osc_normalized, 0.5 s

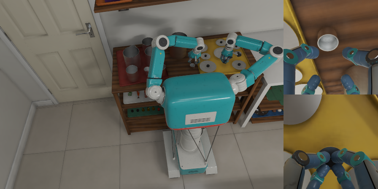R 396 -316 54, 0 0 -100, 1 100 0, 7, tips 0 -11 122, 10 0 122, 0 10 122, -11 0 122. L 414 -66 89, 27 4 -96, -55 82 -12, 48, tips 0 30 123, 31 0 123, 0 -31 123, -31 0 123. Base. Camera -740 289 1267, 60 5 -80, -6 -99 -11

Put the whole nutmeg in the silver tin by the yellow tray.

[0.000, 0.000, 0.000, 0.000, 0.000, 0.000, 1.00, 0.000, 0.000, 0.000, 0.000, 0.000, 0.000, 0.000, 0.000, 0.000, -0.006, 0.000, 0.000, 0.163, 0.398, 0.484, 0.025, 0.049, -0.147, 0.77, 0.000, -0.083, -0.035, -0.117, 0.000, -0.056, 0.000, 0.114, -0.051, 0.117, 0.000, -0.057, 0.000, 0.000, 0.000]
